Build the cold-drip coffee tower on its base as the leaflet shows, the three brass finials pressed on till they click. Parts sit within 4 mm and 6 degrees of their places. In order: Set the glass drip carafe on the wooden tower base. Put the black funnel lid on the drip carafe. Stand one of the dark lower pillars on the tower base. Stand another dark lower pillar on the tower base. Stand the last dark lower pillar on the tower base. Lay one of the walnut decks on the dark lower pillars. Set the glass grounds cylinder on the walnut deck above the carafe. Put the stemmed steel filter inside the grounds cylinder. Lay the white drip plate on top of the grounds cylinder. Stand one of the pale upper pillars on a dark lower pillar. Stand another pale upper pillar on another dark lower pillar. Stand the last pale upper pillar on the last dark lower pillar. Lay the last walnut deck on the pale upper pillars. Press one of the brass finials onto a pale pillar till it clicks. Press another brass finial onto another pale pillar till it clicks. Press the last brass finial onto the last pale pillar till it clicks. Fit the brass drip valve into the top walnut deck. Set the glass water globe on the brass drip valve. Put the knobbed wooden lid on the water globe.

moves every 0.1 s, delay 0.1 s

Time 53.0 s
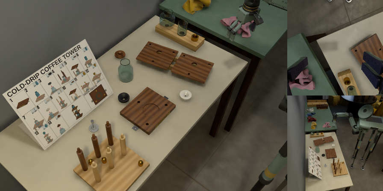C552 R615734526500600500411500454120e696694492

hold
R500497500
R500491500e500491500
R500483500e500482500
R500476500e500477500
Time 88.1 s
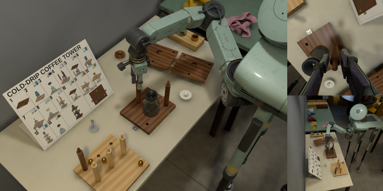C552 R494749464499600500465500594033e570696512

hold
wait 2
R500489500
R500477500
R500468500
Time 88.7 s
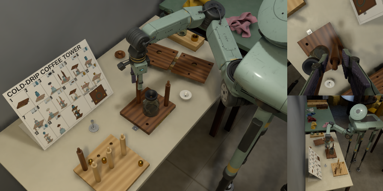C552 R494748464499600499465500594034e570696512

R499463499
R496461493
R491464484
R483471470e469483484
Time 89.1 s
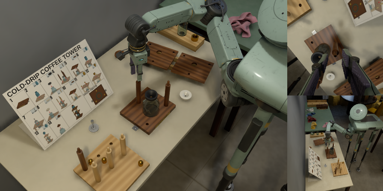C552 R493732463499600500465500594034e569688509

R475479458500500500503
R469489452
R465495448500500500505
R465501450
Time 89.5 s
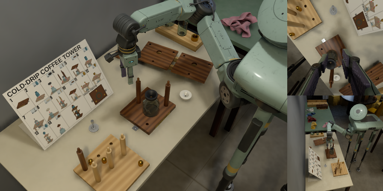C552 R483722446499600500465500594037e553681500

R464504450
R464507449
R465508450500500501504
R466510449
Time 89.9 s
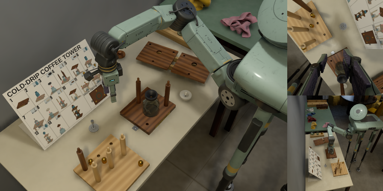C552 R467723424500600500465500594039e532678485

R467512449
R468514448
R469515448
R472516450
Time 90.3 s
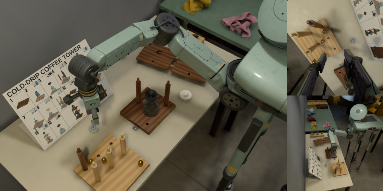C552 R453728402500600500465500594043e516680466

R476516453
R481514462
R487511474
R493506487
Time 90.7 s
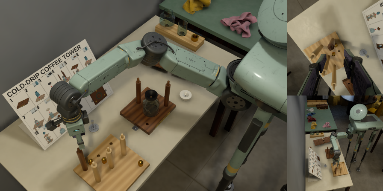C552 R442734382500600500465500594043e506685446

hold
hold
R500501501500500500500
hold
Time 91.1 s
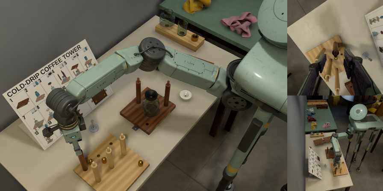C552 R441735379499600500465500594043e505686442

R500502500500500500497
R501508501
R501516502500500500494
R500523501
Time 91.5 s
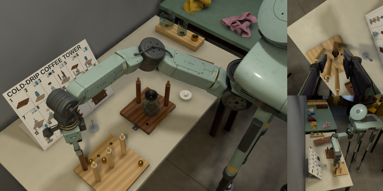C552 R441737379499600500465500594040e504687443

R500524500500500500496
R500522500
R500518501
R500511500
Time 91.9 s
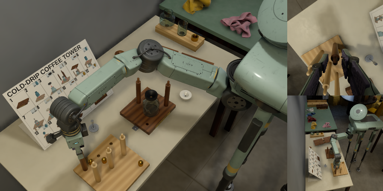C552 R441746379499600500465500594033e503691445

R500504500
hold
R500500500500500500476
hold
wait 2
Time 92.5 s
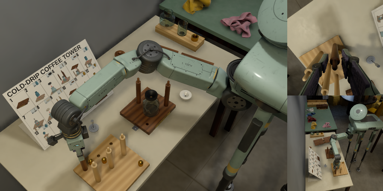C552 R441749379500600500465500594033e503692445

hold
hold
hold
hold
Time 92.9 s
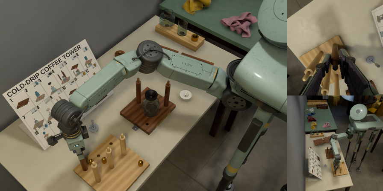C552 R441749379500600500465500594021e503692445

hold
hold
hold
hold
R500490500
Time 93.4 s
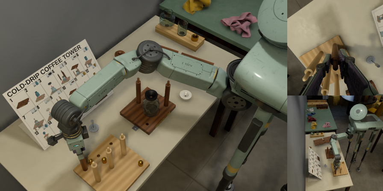C552 R441749379500600500465500594020e503692445

R500479501
R502469503
R505464507
R513464519
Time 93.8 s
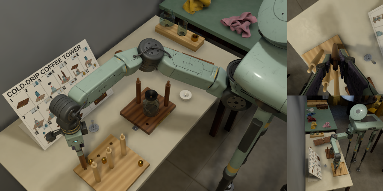C552 R441741380500600500465500594020e504689445

R522467531
R532478540
R540488545
R547500543e527505557
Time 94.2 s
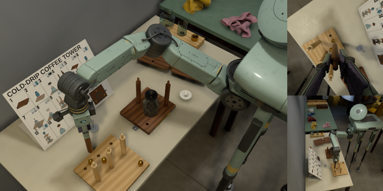C552 R450728391499600500465500594020e512680457

R551508540e526515555
R552515537e531513551
R551517535e535509545
R551519534
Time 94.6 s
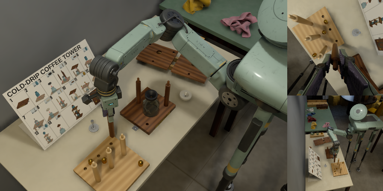C552 R471730409498600500465499594020e525683481

R551520535
R548520535
R544519534
R534515528
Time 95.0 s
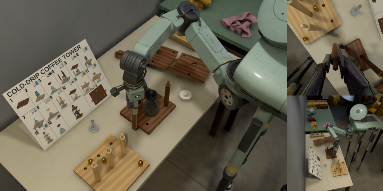C552 R492738423498600500465499594020e543687498

R523510521
R512506511
hold
hold
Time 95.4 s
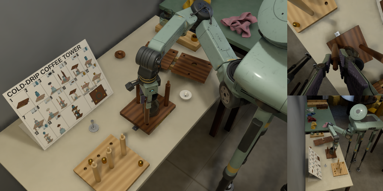C552 R503743432499600500465500594020e556691506

hold
R500500501
R501501501
R501503502
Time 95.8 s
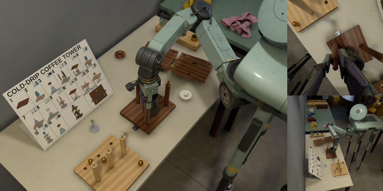C552 R503743433500600500465500594020e556691506

R500504501
R500505500
R500505500
R500505500
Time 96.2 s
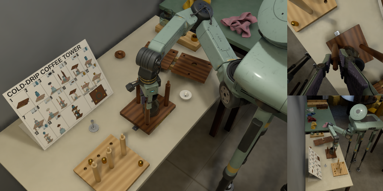C552 R503745433500600500465500594020e556692506

R500505500
R500505500
R500505500
R500505500
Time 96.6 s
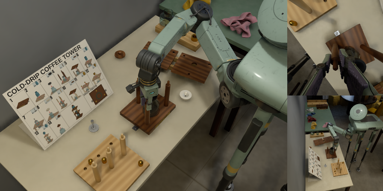C552 R503747433500600500465500594020e556693507

R500504500
R500504500501500500514
R500503500
R500501500500500500500
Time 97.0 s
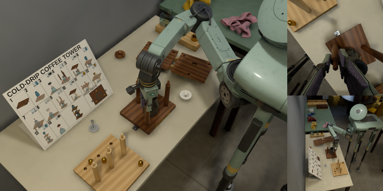C552 R503749433500600501465499594021e556694507

hold
hold
hold
hold
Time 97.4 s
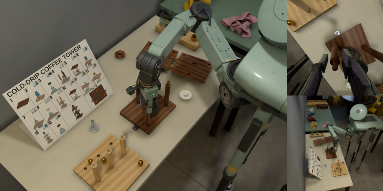C552 R504749433500600500465499594034e556694507

R500489500e499498499
R500476500e500493498
R500467500
R501462502
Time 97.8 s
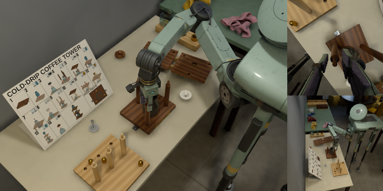C552 R503744433499600500465499594034e556692506

R506463510500498500500
R513469521500495500508
R520478538500493500500e539503513
R524488551500491499516e558502515
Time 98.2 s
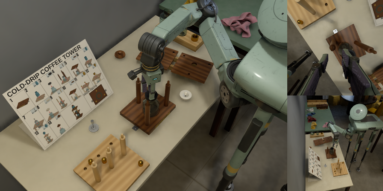C552 R506729437499600500462499592035e561688507

R525499557500490499500e568500511
R523507560500489500513e569499504
R520514561500488500500e563505501
R517518560500487500515e553511499
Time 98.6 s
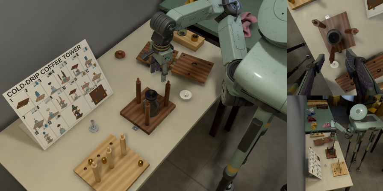C552 R517727461499600500449500586054e589689511

R515522558501487499500e547507496
R515525557501487500514e540511495
R517529556501487500500e536515495
R518532553501487500516e532511493
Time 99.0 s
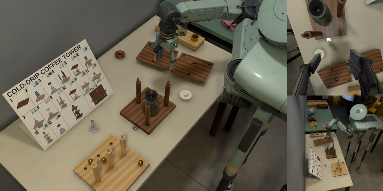C552 R524736486499600499433500575073e610694510

R521535552501487500500e531516493
R524536548501488500500
R528538544501489500500
R530540540501489500500
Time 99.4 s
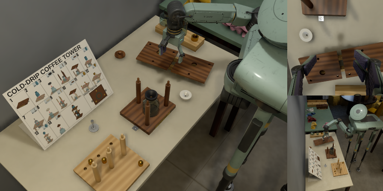C552 R534751508500600499421500561088e623702507

R532539534501490500500
R532539531501491500500
R527531523501494500500
R519522515501496500500
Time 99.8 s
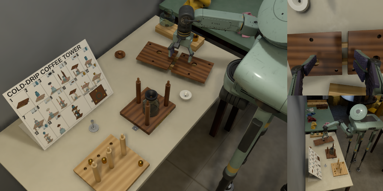C552 R548768524500600499412500548088e635713502

R510511507
hold
R500500500
hold
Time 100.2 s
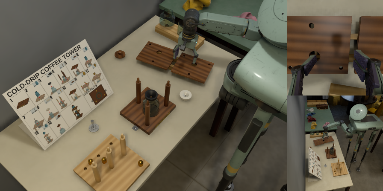C552 R553774528500600500411500545088e639716500

R500501500
R500508500
R501515500
R501512500
hold
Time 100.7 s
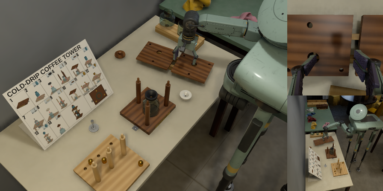C552 R553777528500600500411500545088e639718500

hold
R500500500500500500474
R500500500
hold
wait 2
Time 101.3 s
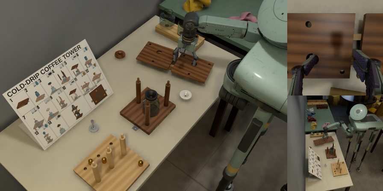C552 R553778528500600500411500545088e640718500

hold
hold
hold
hold
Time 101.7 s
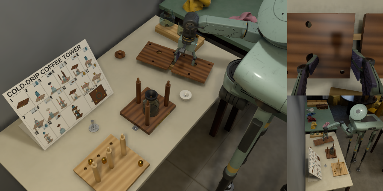C552 R553778528500600500411500545075e640718500

hold
hold
hold
R500489500500501500500
R499476500500503500500
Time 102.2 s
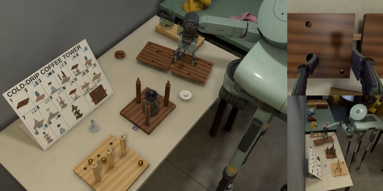C552 R553778528500600500411500545075e640718500

R498461498500510500500
R495450496499518500500
R489445492499524499500
R483446486500528499500
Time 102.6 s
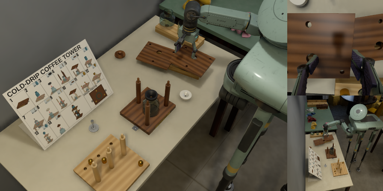C552 R552760527499600500421499562075e639710500

R477455478500529500500
R474465472500529500500
R474472467499530500500
R476477462499530500500
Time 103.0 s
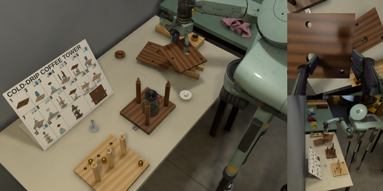C552 R542742517500600501455499589075e631696502

R478480459499530500500
R480483458500530500500e482475499
R481486457499530500500e480486503
R481488454499530501500e476496508
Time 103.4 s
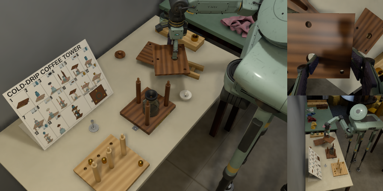C552 R532733499500600501499499600075e623683501

R481492451499530500500e472497509
R480496448499530500500e466496509
R478503447499529500500e458501511
R478509450500526501500e455506512
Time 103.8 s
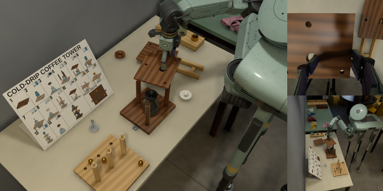C552 R523731477501600501542499591075e611680505

R482511460500519501500e460509510
R487510472499512501500e472505505
R494506487499506500500
R498502497
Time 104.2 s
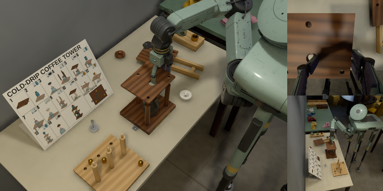C552 R516735462500600502564498577075e594682508

R500500500
R500500500499500501500
hold
hold
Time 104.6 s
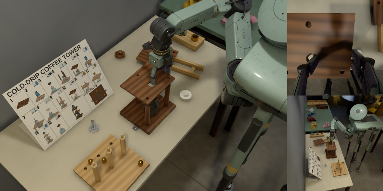C552 R516736462500600501564499577075e593681508

R501501500
R501502500
R501503501
R500504500
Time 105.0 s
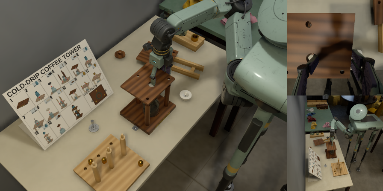C552 R516736462500600501564499577075e593682509

R500505500
R500505500
R500505500
R500505500
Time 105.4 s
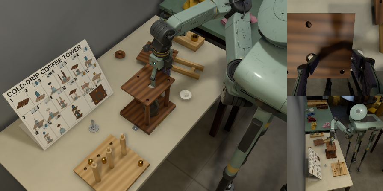C552 R516739462500600501564499577075e593683509

R500505500
R500505500
R500504500
R500504500
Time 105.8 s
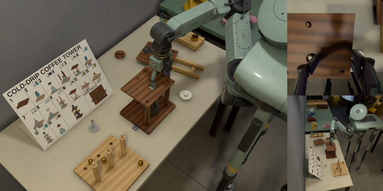C552 R516741462500600501564499577075e593683509

R500505500
R500505500
R500505500
R500505500500500500512
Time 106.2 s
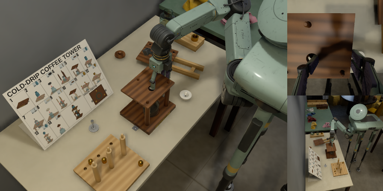C552 R516743462500600501564499577075e593684510

hold
hold
hold
hold
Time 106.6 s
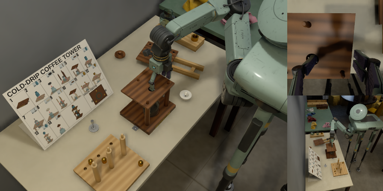C552 R516744462500600501564499577087e593685510

hold
R500490500
R501479502
R504473511500498500500
R507474524500495500500
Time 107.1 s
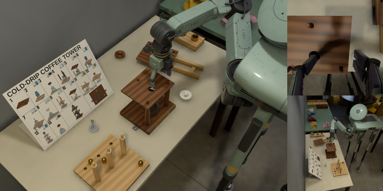C552 R517738463500600501564499577087e593683509

R513478539500493500500
R517483551500492500497
R519490557500491500500
R519496559500490500496e534510495
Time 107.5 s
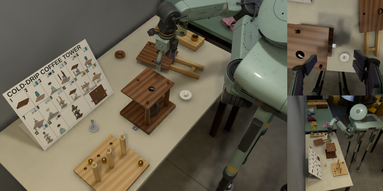C552 R523730481499600501555500583085e605686509

R519501559500489500500e531506493
R520504558501488500500e528499490
R519507558501488500500e523501492
R520509559501488500497e518507495
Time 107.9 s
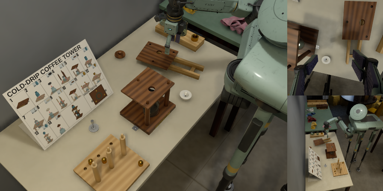C552 R532730506499600500540500591083e619690506

R520512558501488500500e514501494
R519514559501488500500e510502496
R518516558501488500500e504512502
R518519558501487500497
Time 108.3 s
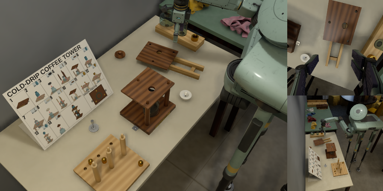C552 R540735531499600499524501597080e625692504

R517520558501488500500
R515520558502489499500
R513521556502489499500
R512522556501490500500
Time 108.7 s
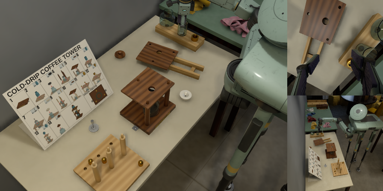C552 R548743555500600499506501600077e623699507

R512523556501491500500
R510522551502492500500
R507518540502494500500
R504513529501496500500
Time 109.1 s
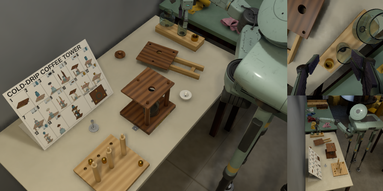C552 R553752578499600499493501600077e614704511

R501507516
hold
hold
hold
